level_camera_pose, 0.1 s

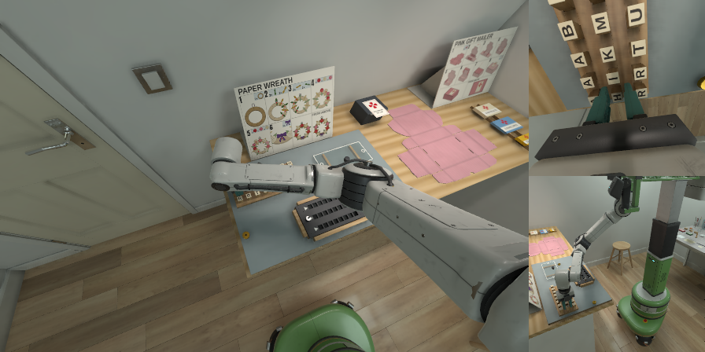R -100 613 285, 0 100 0, 34 0 -94, 28. Base. Head -20 61. Camera 669, 0 87 49, 100 0 0
R475653321500600500534500406028 B500500500 E500500

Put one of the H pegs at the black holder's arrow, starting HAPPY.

R475653321500600500534500406010 E501500
